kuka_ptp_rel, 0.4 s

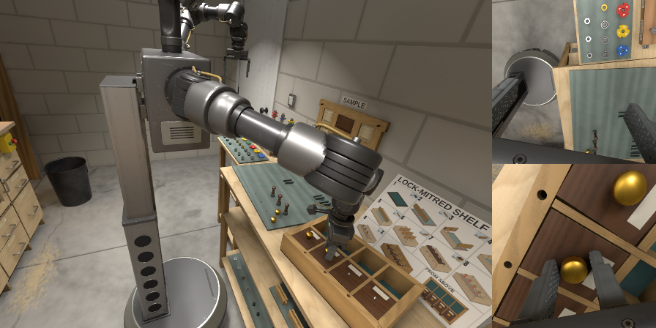R joints 78 64 -105 96 -66 -7 157, 442 -487 959, 0 0 -100, 59 80 0, 33. L joints 157 45 -137 111 -84 41 -151, 423 402 1372, 0 0 -100, 94 -33 0, 110. Torso joints 905. Base. Camera -40 -836 1519, 37 80 -47, 92 -38 8

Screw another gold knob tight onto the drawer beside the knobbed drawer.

R: PTP_REL {A1 1.36, A2 -0.24, A3 -2.02, A4 0.01, A5 0.77, A6 0.37, A7 -44.65}
L: PTP_REL {A1 -0.02, A2 0.00, A3 0.01, A4 0.03, A5 0.03, A6 -0.02, A7 0.05}
